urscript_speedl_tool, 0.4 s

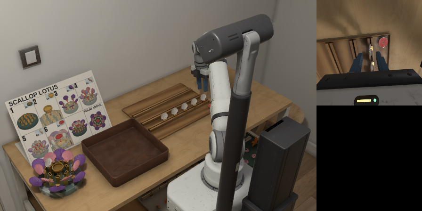R 229 1108 1673, 11 99 -13, 61 -17 -77, 34. Base. Camera 1205, 0 59 81, 100 0 0

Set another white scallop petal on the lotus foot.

speedl(in_tool([-0.007, -0.003, 0.083, 0.00, 0.00, 0.00]), a=5)
rq_move(203)
set_base([0.000, 0.000, 0.000])
